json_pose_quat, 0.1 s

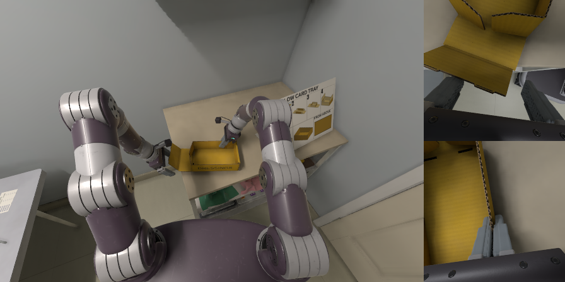R 548 -58 36, -7 41 -91, 100 1 -7, 6. L 428 194 40, 16 -41 -90, -98 -21 -8, 94. Base. Camera 17 0 737, 62 -1 -78, -1 -100 0
{"right": {"position": [0.548, -0.058, 0.036], "rotation": [0.172, -0.693, -0.689, -0.124], "gripper": 0.006}, "left": {"position": [0.428, 0.194, 0.040], "rotation": [0.110, 0.752, -0.620, 0.194], "gripper": 0.094}, "base": [0.000, 0.000, 0.000]}

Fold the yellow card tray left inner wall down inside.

{"right": {"position": [0.548, -0.058, 0.031], "rotation": [0.169, -0.696, -0.687, -0.123], "gripper": 0.000}, "left": {"position": [0.429, 0.189, 0.043], "rotation": [0.109, 0.751, -0.620, 0.198]}}
